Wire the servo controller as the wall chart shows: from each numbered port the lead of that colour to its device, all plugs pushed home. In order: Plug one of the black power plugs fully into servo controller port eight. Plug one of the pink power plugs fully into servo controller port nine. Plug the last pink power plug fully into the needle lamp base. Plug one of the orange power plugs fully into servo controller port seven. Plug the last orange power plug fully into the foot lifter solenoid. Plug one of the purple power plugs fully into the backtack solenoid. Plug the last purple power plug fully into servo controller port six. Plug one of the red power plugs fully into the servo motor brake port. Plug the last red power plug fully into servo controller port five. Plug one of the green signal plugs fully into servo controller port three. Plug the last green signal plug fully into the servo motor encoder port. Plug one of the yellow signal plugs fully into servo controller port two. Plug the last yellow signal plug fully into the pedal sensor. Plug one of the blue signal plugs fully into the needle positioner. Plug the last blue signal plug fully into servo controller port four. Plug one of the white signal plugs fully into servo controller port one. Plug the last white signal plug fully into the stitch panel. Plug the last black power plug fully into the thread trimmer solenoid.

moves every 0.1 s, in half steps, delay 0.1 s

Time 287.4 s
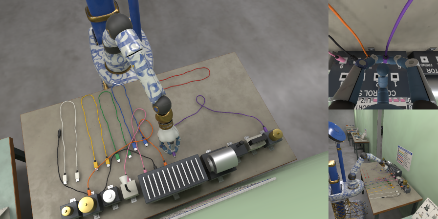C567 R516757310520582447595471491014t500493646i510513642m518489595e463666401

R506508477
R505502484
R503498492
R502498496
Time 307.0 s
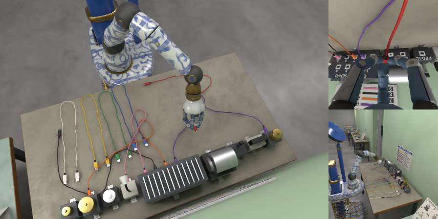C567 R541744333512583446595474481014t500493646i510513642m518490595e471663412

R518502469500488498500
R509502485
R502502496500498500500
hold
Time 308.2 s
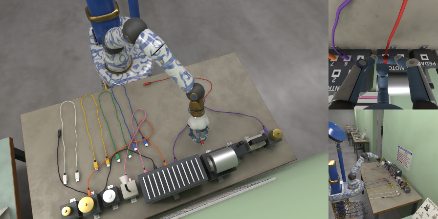C567 R548756322519582446595471489014t500493646i510513642m518490595e477671402

R508522475
R506510479
R505502484
R503500492
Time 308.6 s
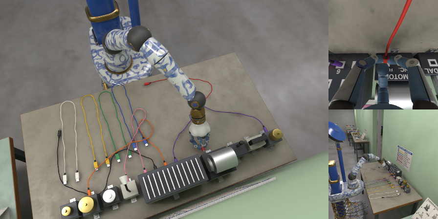C567 R550762317519582446595471488014t500493646i510513642m518490595e481676398

hold
hold
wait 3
R502498500
R502498498
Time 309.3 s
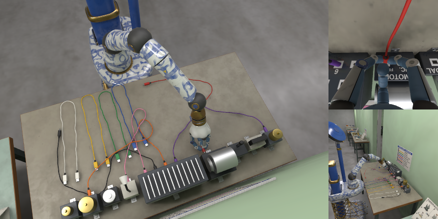C567 R550762316519582446595471488014t500493646i510513642m518490595e481677397

R504500496
R503500492
R503500492
R501498492
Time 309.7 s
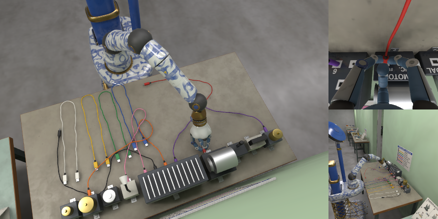C567 R551762315519582446595471488014t500493646i510513642m518490595e481678396

R503498488
R505500484
hold
R503500490
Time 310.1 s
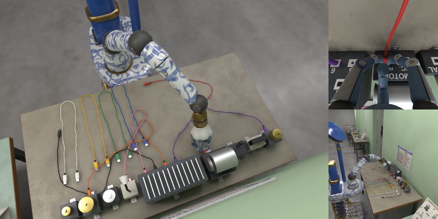C567 R551762313519582446595471488014t500492646i512512642m518490595e482679395

hold
hold
hold
hold
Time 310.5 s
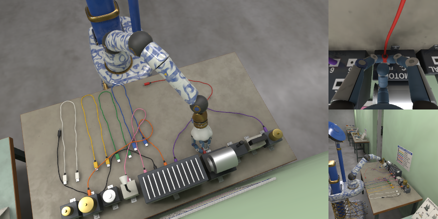C567 R552761313519582446595471489014t500492646i512510642m518490595e482679395

R503500490
hold
hold
hold
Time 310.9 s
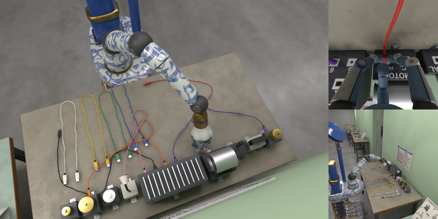C567 R552761313519582446595471488014t500491646i513510642m518490595e482680395

Rt500483502i514508500
Rt500481501i516508501
Rt500481501i518508502
R500500500t500499497i510505503
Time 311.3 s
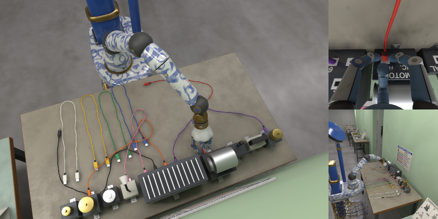C567 R552761311519582446595471488028t500479647i521513642m518490595e482680394

Rt500511496i500500503
Rt500514496i496498503
Rt500510497i495497502
hold
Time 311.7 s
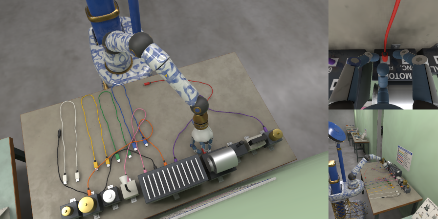C567 R552762311519582446595471488031t500483644i528517646m518490595e482680394

hold
R497502510502498502500i499499500
R494502521504496504500
R492502525
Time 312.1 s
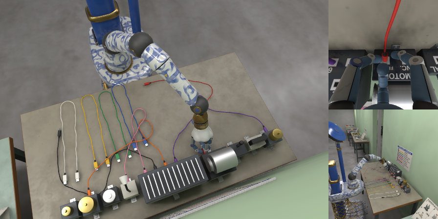C567 R552762312519582446595471489025t500488642i525515647m518490595e482680394

R494502521504498502500
R497502512
hold
hold
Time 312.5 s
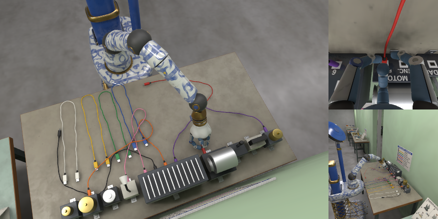C567 R551762316518584449596473490025t500488642i525514647m518490595e480678396

hold
Rt500507500i488493502
Ri482490497
Ri481489494
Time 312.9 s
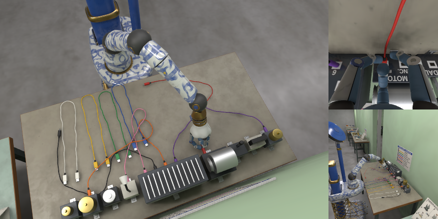C567 R551762316518584449596473490018t500492642i520511649m518490595e480678396

Rt500505498i483490492
Rt500509492i478487486
Rt500509493i477486484
Rt500509493i478486484
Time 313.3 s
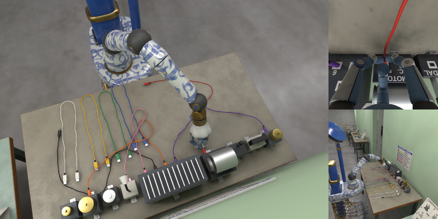C567 R551762317518584449596473490011t500493642i510507646m518490595e480678396

Rt500511491
Rt500513490
Rt500515488
hold
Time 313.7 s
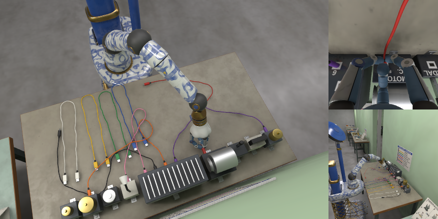C567 R551763317518584449596473490010t500493641i509507646m518490595e480678396

hold
hold
R502498494
R503498490
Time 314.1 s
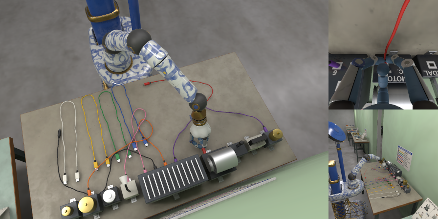C567 R551762317518584449596473490009t500494639i509508646m518490595e480678396

R503498488
R505498484
R507500481
R509500481t500504502
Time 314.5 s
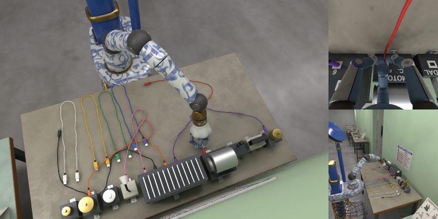C567 R551762316518584449596473490010t500494639i509508646m518490595e480678395

R505498486t500508499
R505500484t500513496
Rt500519489
Rt500521486
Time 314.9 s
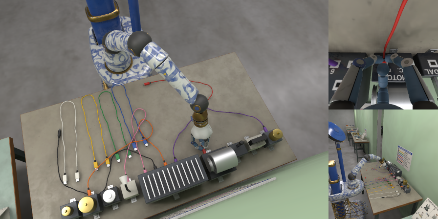C567 R551762315518584449596473490011t500492643i510506646m518490595e481679394

hold
hold
Rt500493500i495496495
Rt500482500i512506498
Rt500481500i512506498
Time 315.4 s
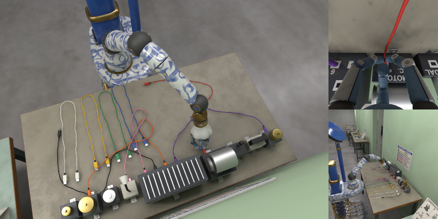C567 R551762315518584449596473490011t500492643i511507645m518490595e481679394

Rt500482499i510509497
Rt500495499i514511499
Rt500503500i511507503
Rt500507500i506503504
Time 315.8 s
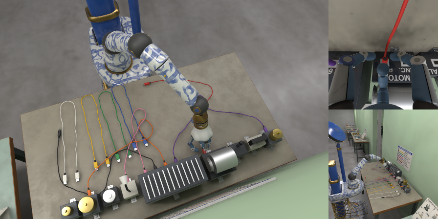C567 R552762313518584449596473490036t500471642i524515642m518490595e481680394

Rt500506500i501499503
hold
Rt500502500i499499501
hold
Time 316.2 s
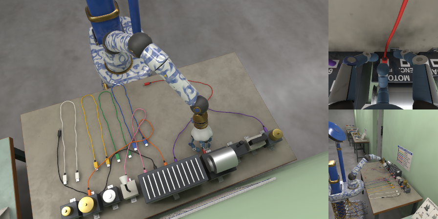C567 R552762313518584449596473490035t500479642i530518646m518490595e481680394

hold
R498490504
R497478510
R492462521
R488450533
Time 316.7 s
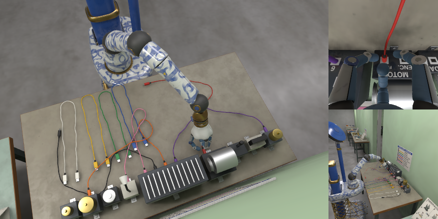C567 R551759315518584449596473490034t500480642i530517647m518490595e480679395

R484446547
R478448560
R478458560
R480472554
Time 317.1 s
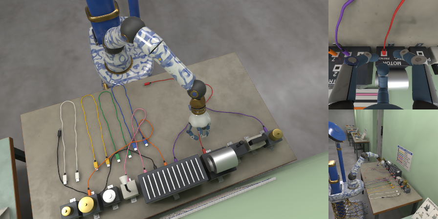C567 R548749324519584448596472490034t500480642i530517647m518490595e475670403

R487488537
R492496521
R497500508
hold
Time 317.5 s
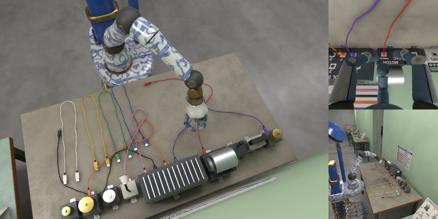C567 R545746332519584449596473490034t500480642i530517647m518490595e471665409

hold
hold
R489496519500506500500t500500491i488493486m478513530
R477494538500516500500t500497491i490494486m466520536
R466496553500526500500m470518528
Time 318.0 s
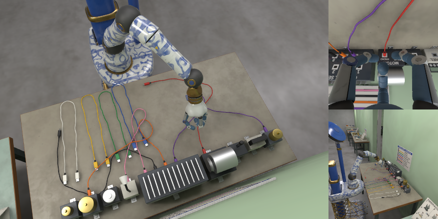C567 R543745335517584448595473487022t500480637i522513640m509495612e471664411

R460502559500532500500m478513513
R456504561500534500500
R456504561500536500500
R458508557500536502500
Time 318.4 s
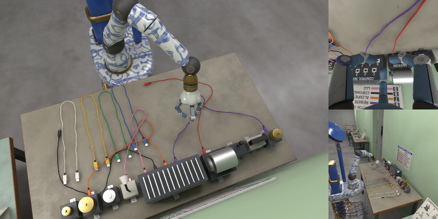C567 R534746348505583445590472466029t500477633i520511633m482511632e468660420

R458508557500536502500
R458508557502536500500
R456510557502538500500
R456512557502538502500
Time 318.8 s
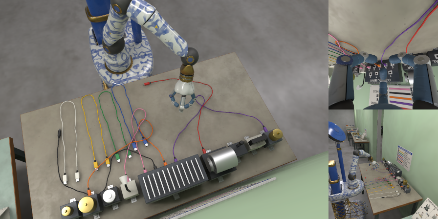C567 R525747360491583446578472444030t500477633i520511633m481511633e466657426

R458512555502536502500
R458512555500536500500
R458512555500536500500
R458514555502536502500
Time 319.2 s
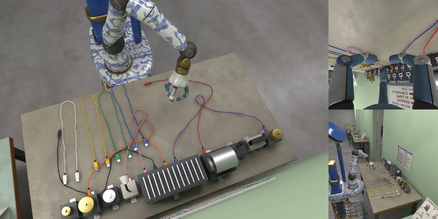C567 R515750372477583450560471425030t500477633i520511633m481511633e464656430

R458514555502536502500
R458514555502536500500
R456516555502536500500
R456518553502538502500
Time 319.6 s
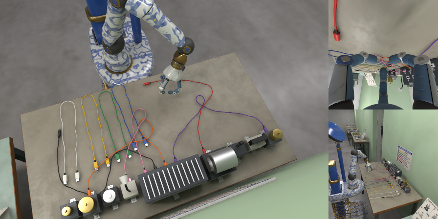C567 R507752382467584456542471414030t500477633i520511633m481511633e463655432

R456518553502538502500
R456520553502536500500
R454522556502536500500
R454528554502536500500
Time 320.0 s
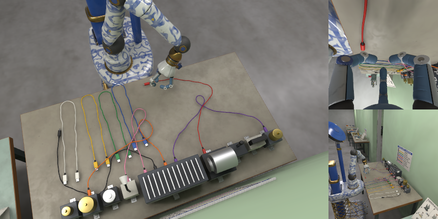C567 R496757396455584468514472405030t500477633i520511633m481511633e462655434

R454532550502536500500
R463532535502526502500
R473528520502516502500
R486518507
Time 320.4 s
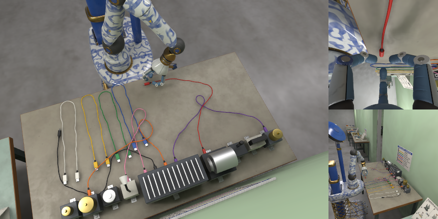C567 R487763405449583479494472404030t500477633i520511633m481511633e461655434

hold
hold
hold
Rm511493503
Rm515491495
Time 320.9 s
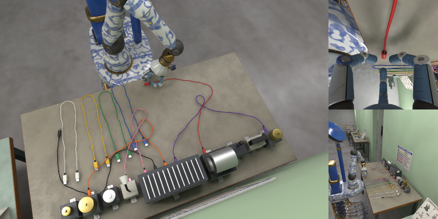C567 R486765405449583480492472404030t500477633i520511633m481511633e462655434

Rm519489485
Rm518490483
Rm515491481
Rm513493481
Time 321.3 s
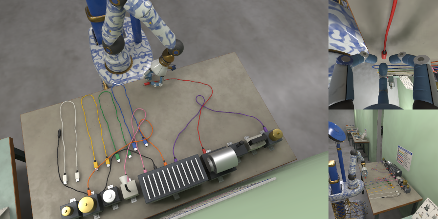C567 R486765405449583480492473404017t500477633i520511633m503499620e462655434

Rm511494481
Rm509495485
hold
Rm503498495
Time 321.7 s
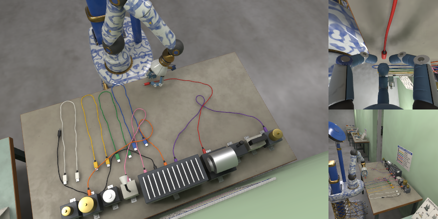C567 R486765405449583480492473404027t500477633i520511633m516491598e462655434

hold
hold
R490506497
R479512492500498500500
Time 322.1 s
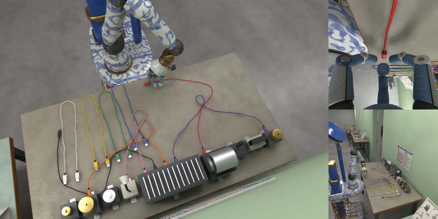C567 R485765405449583480492473404029t500477633i520511633m518490595e462655434

R481516491500496500500
R488520495
R494520498
R498516500
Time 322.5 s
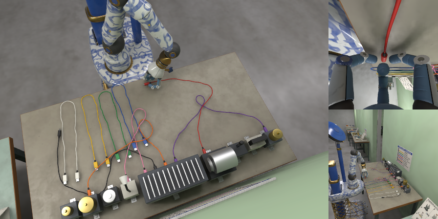C567 R482769404449583479494472404029t500477633i520511633m518490595e462655433

R500510500
hold
hold
Rt500501505i490494503
Rt500516507i489493503
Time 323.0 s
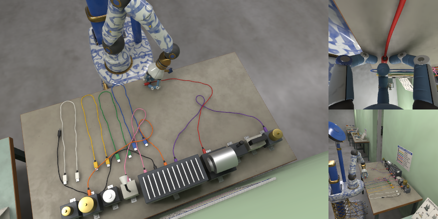C567 R482770404449583479494473404028t500477632i519512632m518490595e464656433

Ri492494502
Ri495496500
Rt500503502i494492497
Ri494491496
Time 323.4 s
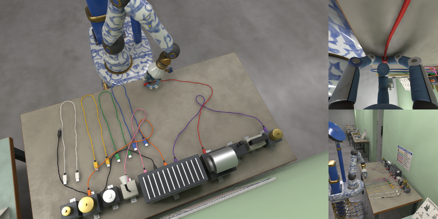C567 R482770404449584480494473404016t500490639i513511638m518490595e463655433

Ri493491495
hold
hold
Rt500514499i487489496
Rt500515499i486488495
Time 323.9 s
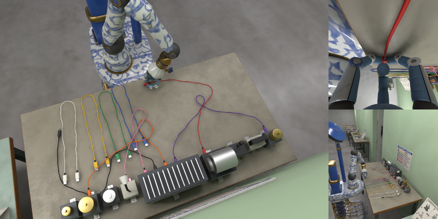C567 R482770404449584480494473404015t500490640i512511638m518490595e463655433

hold
Ri487482491
Ri488483492
Ri488483491
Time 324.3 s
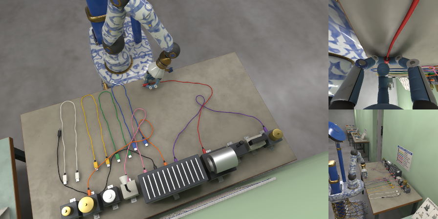C567 R482769404449583479494472404014t500496643i511516642m518490595e463655433

Rt500510495
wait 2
R500498496
R504486498
R519474507
R531462512500498500500
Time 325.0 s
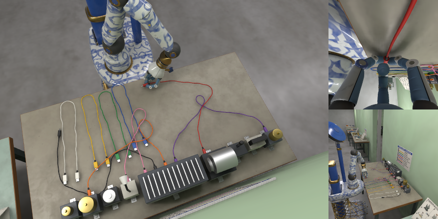C567 R483768404449583479494473404014t500494645i509515642m518490595e462655433

R530448494498490500500t500512493i490484492
R522442472500482500500
R520448452500474500500i491485492
R522460440500468502500
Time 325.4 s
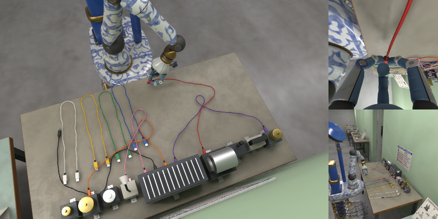C567 R489757401452584475503473404013t500494645i509515642m518490595e458654436

R523470436498464502500t500513492
R525476438498464500500
R525480438498464500500
R525484436498462500500
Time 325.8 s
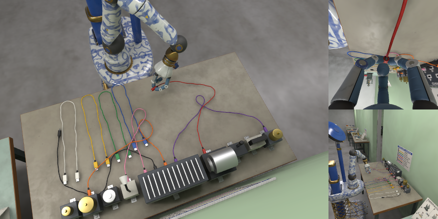C567 R494751389458584465524473407013t500494645i509515642m518490595e456654436

R525486436498462500500
R525486436498462500500
R525488436500464500500
R525490436500464500500
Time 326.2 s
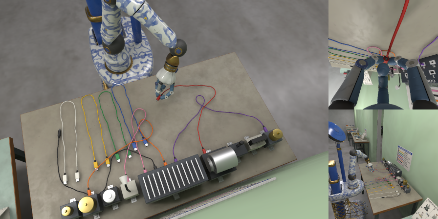C567 R500748374470583454551473418013t500494645i509515642m518490595e456654434

R525490434498462500500
R525492434498462500500
R527492436498462498500
R527494436498464498500
